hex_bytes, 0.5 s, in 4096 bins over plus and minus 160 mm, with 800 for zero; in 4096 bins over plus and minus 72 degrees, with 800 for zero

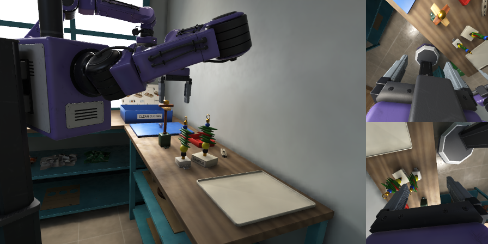R -26 114 851, 0 100 0, -92 0 -40, 94. L -182 -18 1119, 0 100 0, 81 0 -58, 94. Base. Camera 426, 1 23 97, 100 -6 0

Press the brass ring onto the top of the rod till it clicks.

done
